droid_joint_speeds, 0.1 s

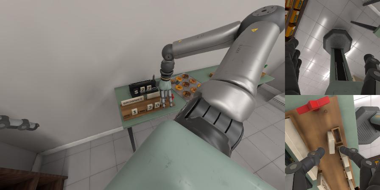R joints 9 117 -28 122 -64 20 -24, 307 -495 80, -9 9 -99, -76 63 13, 29, tips 0 -24 144, 23 102 129, 0 22 147, -23 100 131. L joints 155 29 -114 117 -74 54 -96, 392 123 350, 0 0 -100, 0 -100 0, 126, tips 0 76 145, 23 -74 147, 0 -74 147, -23 -74 147. Torso joints 691. Base. Head -48 46. Camera 107 -61 578, 46 -51 -72, -74 -67 0

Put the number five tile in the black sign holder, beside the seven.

[-0.06, -0.10, -0.05, -0.03, 0.05, -0.11, 0.09, 0.84, 0.000, 0.000, 0.000, 0.000, 0.000, 0.000, 0.000, 0.000, 0.000, 0.000, 0.000, 0.000, 0.00, 0.00, 0.00, 0.00, 0.00, 0.00, 0.00, 0.00, 0.000, 0.000, 0.000, 0.000, 0.000, 0.000, 0.000, 0.000, 0.000, 0.000, 0.000, 0.000, 0.000, 0.000, 0.000, 0.00, 0.00, 0.00]
